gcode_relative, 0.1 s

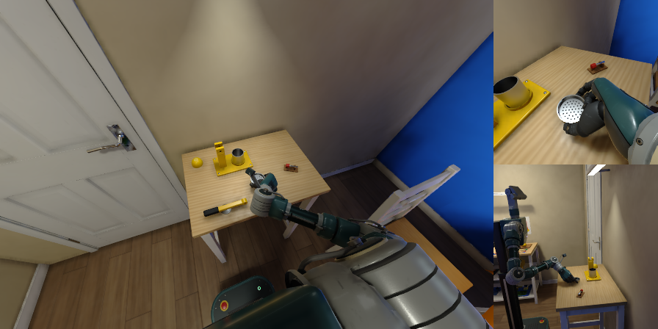R 483 -229 21, 63 17 -76, 24 -97 -1, 40, tips 15 10 124, 15 85 125, 6 44 69, -10 40 62, -21 40 56. Camera 122 -32 651, 58 -22 -78, -36 -93 0

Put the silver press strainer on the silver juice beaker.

G91 G1 X0.0 Y0.0 Z0.0 A0.0 B0.0 C0.0 S24.8
M100 (middle) 0.1 0.0 -0.9
